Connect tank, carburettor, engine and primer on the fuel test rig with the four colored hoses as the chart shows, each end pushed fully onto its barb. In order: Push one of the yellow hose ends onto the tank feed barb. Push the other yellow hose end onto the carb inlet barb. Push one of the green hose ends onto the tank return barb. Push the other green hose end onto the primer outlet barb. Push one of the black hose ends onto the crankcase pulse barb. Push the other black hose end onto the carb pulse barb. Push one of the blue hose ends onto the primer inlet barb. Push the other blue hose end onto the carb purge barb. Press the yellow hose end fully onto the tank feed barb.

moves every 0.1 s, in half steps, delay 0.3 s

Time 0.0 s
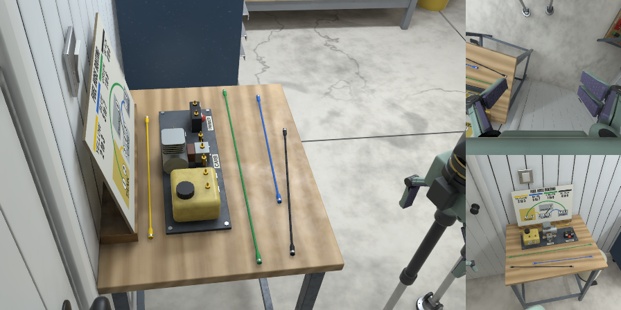C544 R587645360500600500544500410120e655627319

hold
B500499500
B498495500
B497490500
B495484500
B493479500
B492474500
B491470500
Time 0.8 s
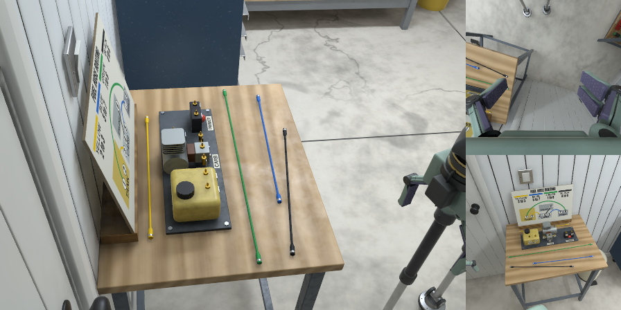C544 R586645363500600500544500410120e655627323

B490467500
B489465500
B487461500
B487459500
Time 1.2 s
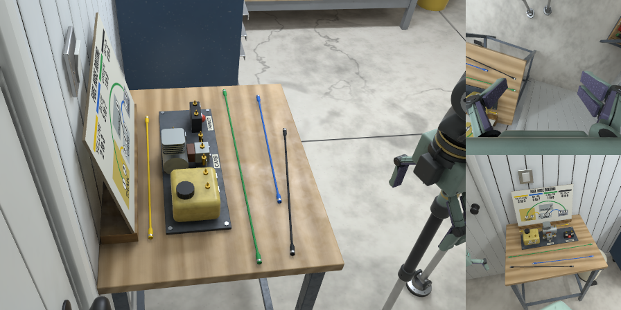C544 R584645375500600500544500410120e653627335

B486457500
B486457500
B486456500
B487457500
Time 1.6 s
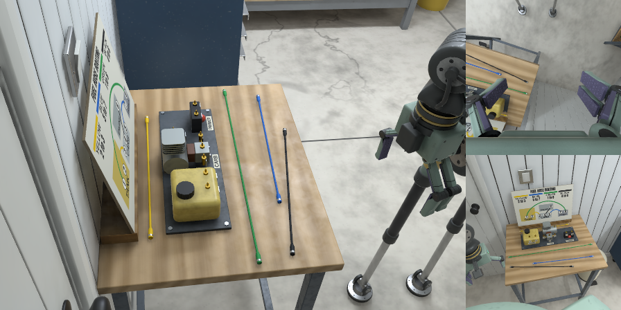C544 R582645392500600500544500410120e650627353

B487459500
B488460500
B488461500
B489466500
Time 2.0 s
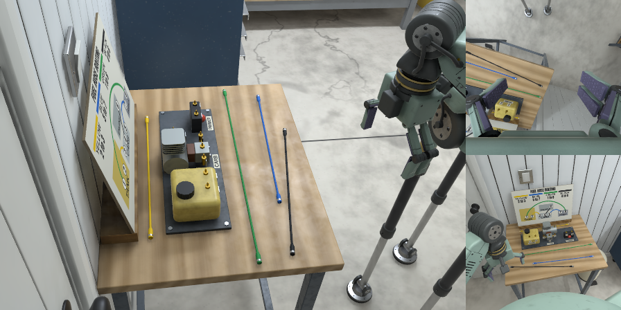C544 R579645412500600500544500410120e647627372

B490469500
B491472500
B492476500
B494482500
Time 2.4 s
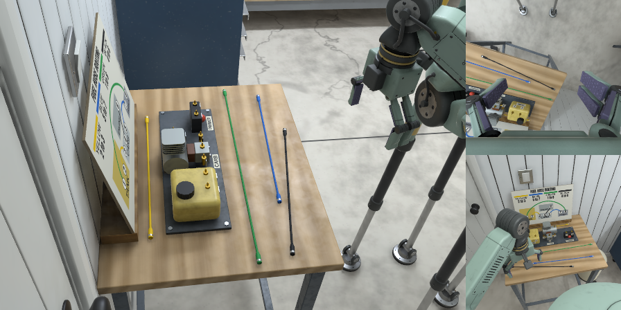C544 R577645428500600500544500410120e645627388

B496487500
B498492500
B499496500
hold
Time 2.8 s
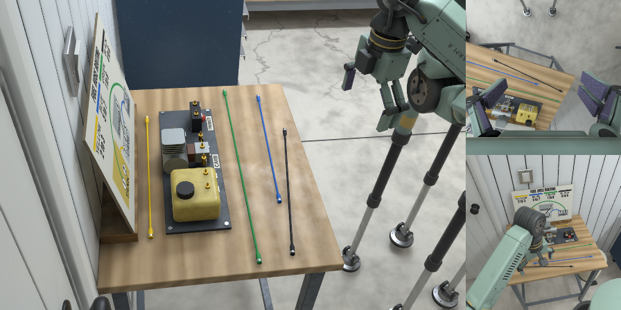C544 R575645438500600500544500410120e644627397

hold
hold
hold
R495504496503496501460e508496502
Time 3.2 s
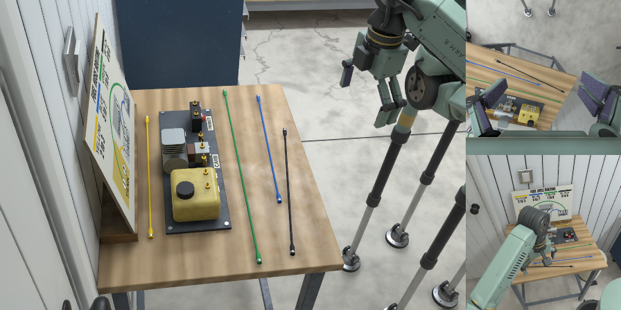C544 R575645439500600500544500410120e644627398

R486508491506492503460e519494506
R465520478514480509460e525500505
R443532465520470512460e516518496
R420544452524462515460e499536485
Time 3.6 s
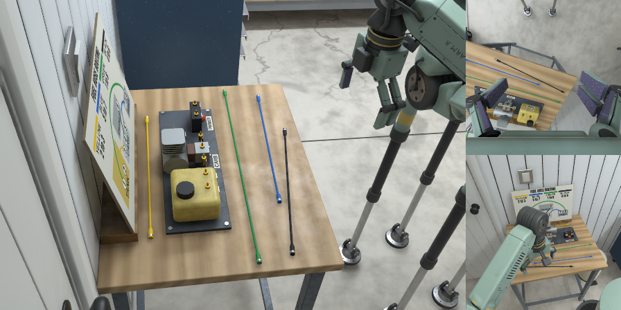C544 R574646438499600502546502411113e645626399

R405552444525460516460e485546481
R397554442520462517460e474544480
R392554442516464514460e464538483
R390552447509470513460
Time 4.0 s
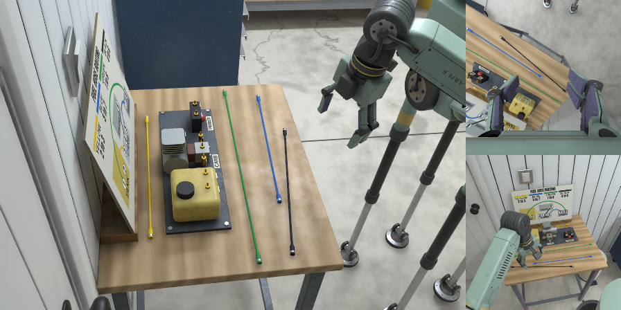C544 R559655429488598516565521427078e645632396

R389554448504474512460
R391550452498480510500
R386550452496482509500
R385550454491482509500
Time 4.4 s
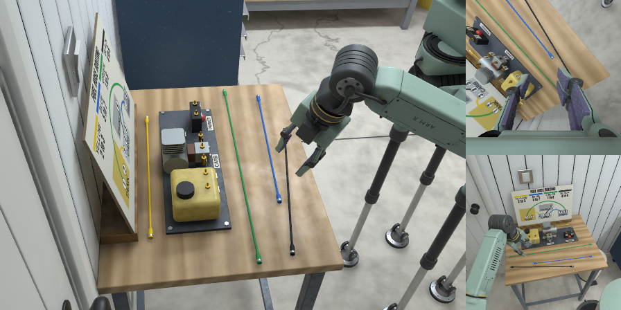C544 R536666417475595521577532445042e635639393

R386550456489484508500
R383548458488484507500
R385548462487484505500
R385546466488482502500
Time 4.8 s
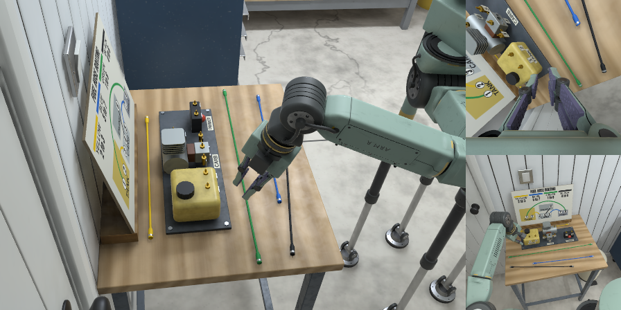C544 R512677407469594513582534454020e618642393

R384546469488478499500
R390542481493468495500
R404534494496460488500
R427524512502452483500
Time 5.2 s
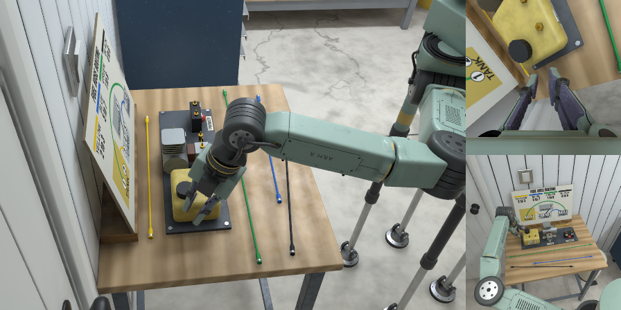C544 R487687399468595502588530462020e596644399

R451516524509448479500
R477510528511452478500
R493508529509462482500
R500512521505474488500
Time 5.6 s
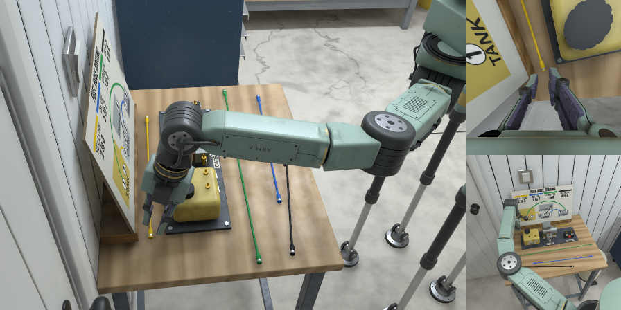C544 R472692400481598496598519494020e573644413

R499516512503486494500
hold
R499504503
hold
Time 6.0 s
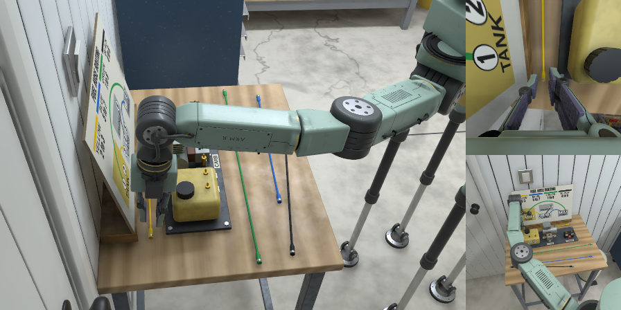C544 R471695404491600498598509515020e565645421

hold
hold
R499504498502502499496
R499508498502504499500
R499514498500504500500
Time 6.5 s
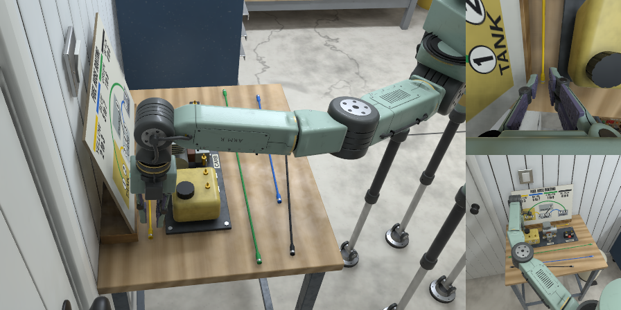C544 R471695405491600498598509515020e565646421

R499516498
R499514498500502500500
R499510498
R499506498
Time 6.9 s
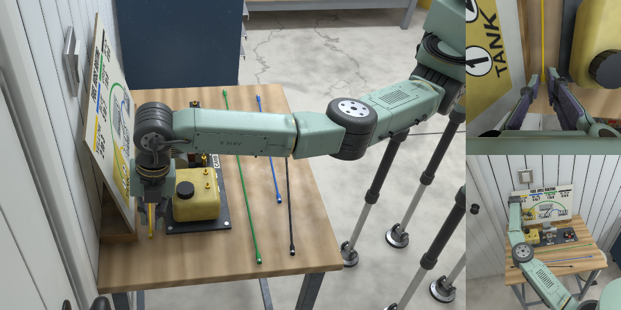C544 R471698404491600499599509513016e564647421

hold
hold
hold
R498504501
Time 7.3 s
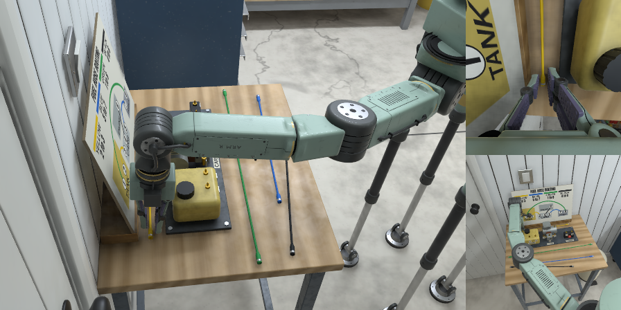C544 R470699404491600499599509512016e564648421

R498510501
R498516501
R500520500
R500518500
R499512498
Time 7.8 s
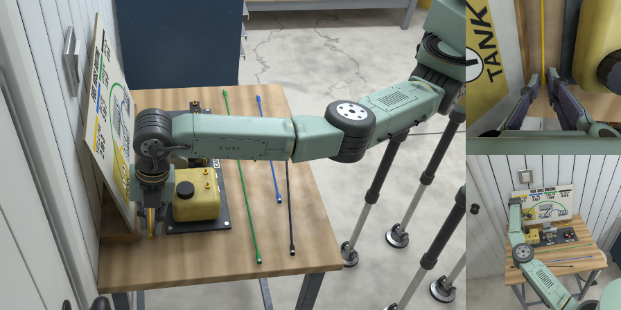C544 R470701404491600499599509512016e564649421

hold
R500504500
hold
hold
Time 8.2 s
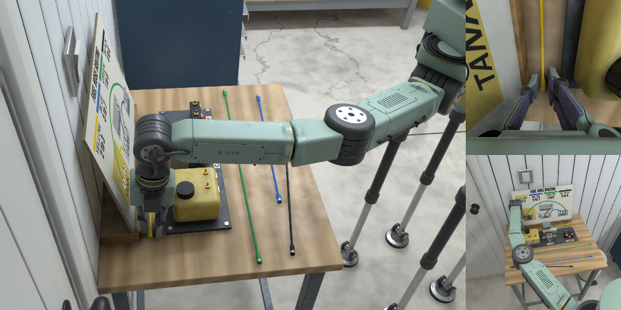C544 R470703404492600499599509513016e564650421

R499504498500500500485
hold
hold
hold
hold
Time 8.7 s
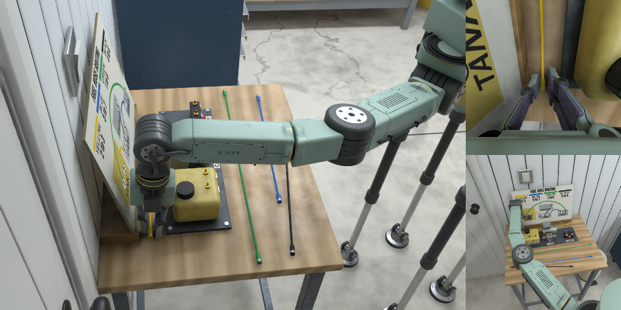C544 R470703404492600499599508513014e564650421

hold
hold
hold
R498488501
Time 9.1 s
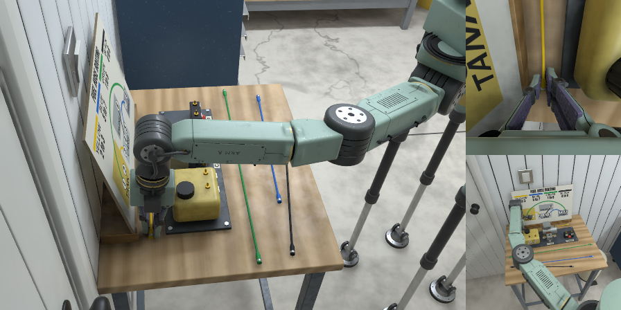C544 R470704404492600499599508513009e564650421

R501470502499504498500
R507440505498510496500
R514418509498518492500
R527402517507526487500
R539402527518526483500
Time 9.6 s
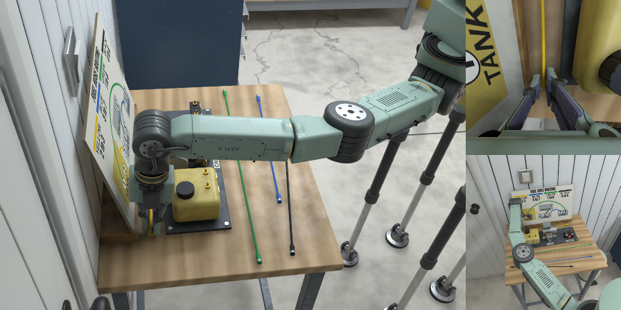C544 R471697404493600499599507509009e563647422

R555420536534516482500
R566450544546500485500
R562480540545486492500
R555494534543476500500
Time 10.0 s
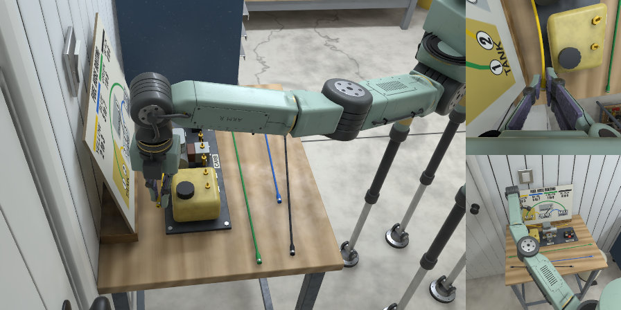C544 R478678410503599512600498494009e561639428

R548502531540470506500
R540504529535464511500
R534504525533460516500
R531504524532458522500
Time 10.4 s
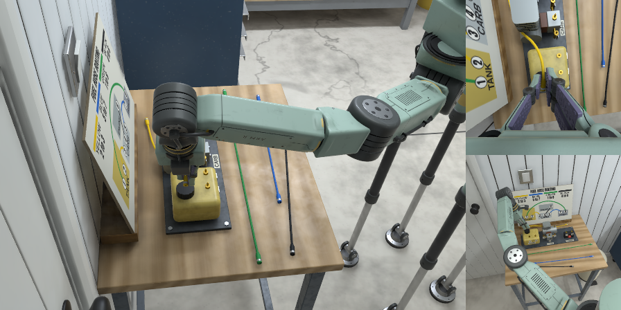C544 R490675418499591541600498508009e576643411

R527502522531454524500
R522502520530452527500
R517500518528452528500
R516500517529450530500e619564477
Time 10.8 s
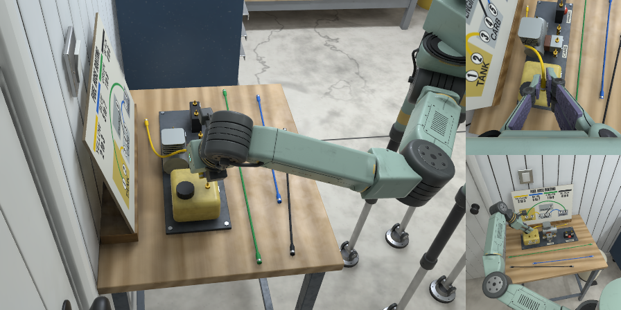C544 R497676423471579554592507538009e600655396

R513498516528450531500e612560488
R512498514526450532500
R509500513527450533500
R507498510526454532500
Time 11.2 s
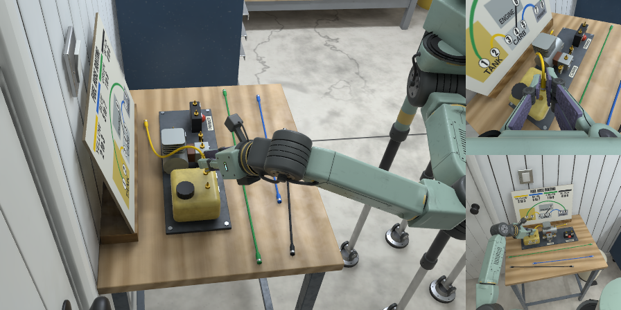C544 R500676426437559551570514570009e624668391

R506498508523458531500
R506498508520464525500
R506500511519468524500e530572518
R504500512518472525500e503642539
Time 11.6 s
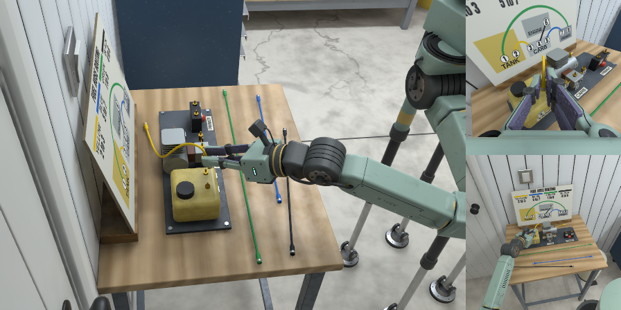C544 R501676428412534533539512591009e642675392

R500502504517472523500e486670559
R498504501516472521500
R496504502513474520500
R495508503509480513500
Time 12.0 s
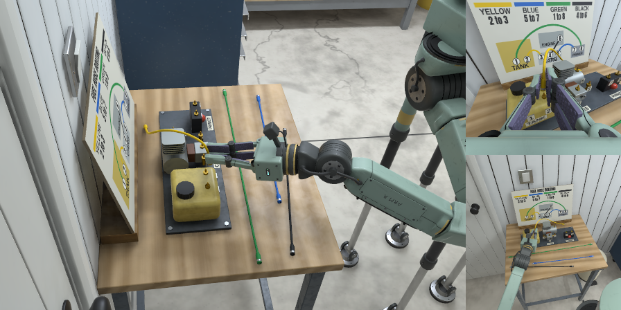C544 R502677430402515516517504598009e644699399

R494510501506488508500
hold
hold
hold
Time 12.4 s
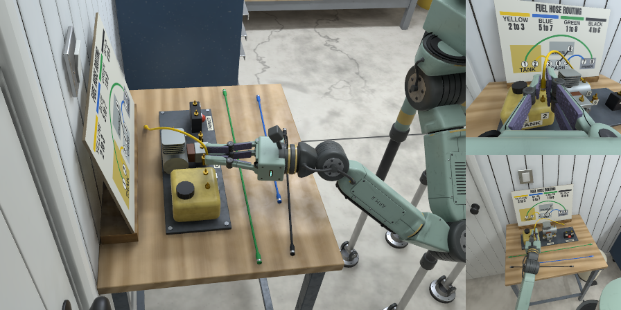C544 R501678430400503503503498600009e639721413

hold
hold
R500506500
R500512500
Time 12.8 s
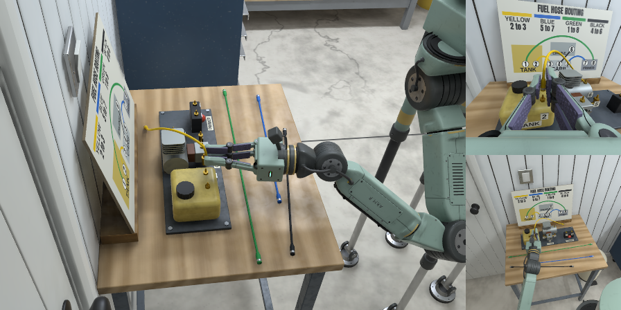C544 R501678430400503502502497600009e639721413

R502514499
R502512499
R500510500
R498512501e504502503
R500512500e504502503
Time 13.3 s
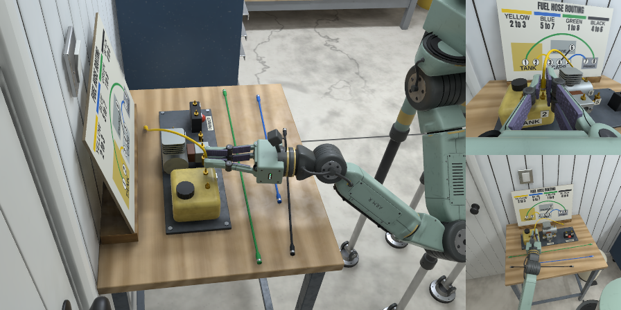C544 R501680430400503502502498600009e640723415

R500514500e504502503
Re503500501
hold
hold
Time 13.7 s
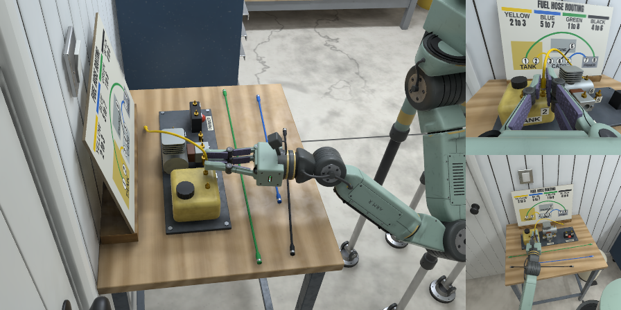C544 R501682430400501502502498600009e641724416

R497520499
R497528499
R497532499
R496530500
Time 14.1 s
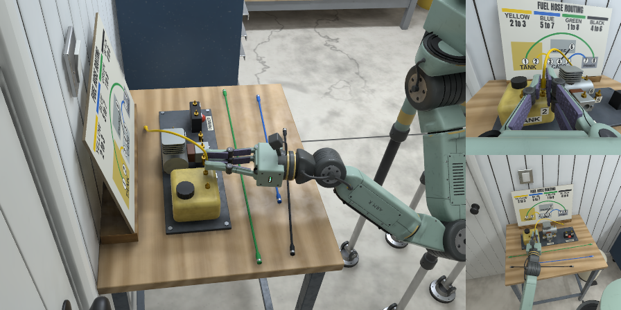C544 R501682430400501503502498600009e641724416

R495530498
hold
R495514498
R497506499
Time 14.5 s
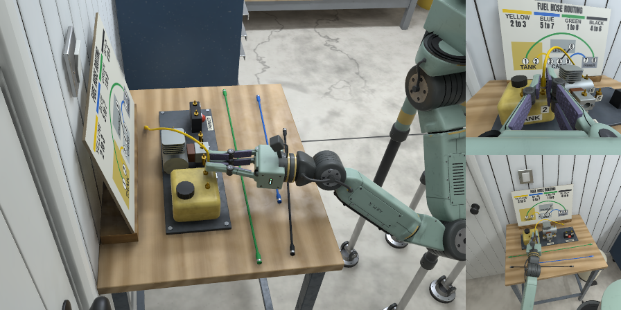C544 R502683430400498502502498600009e642725418

R497504499
hold
hold
R497504499499498498514
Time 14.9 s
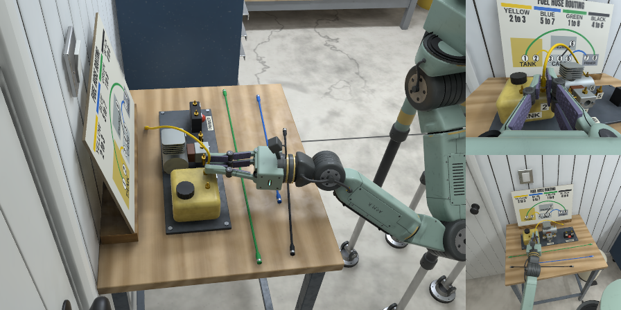C544 R501684430400502503502497600009e642725417

R497504499499498498511
R497506499500500500500
R500502500
hold
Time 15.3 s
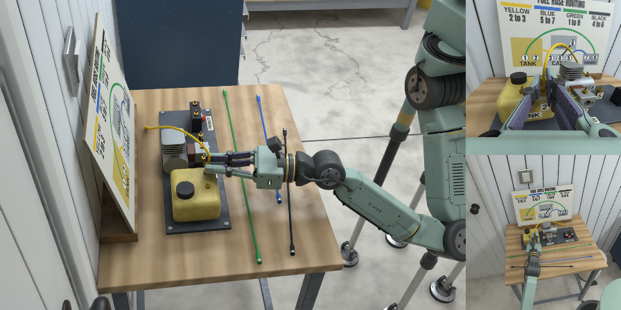C544 R501684430400503502502498600011e641725417

hold
R506498499
R519496501501502497500e522486491
R533492503502508495500e541462474
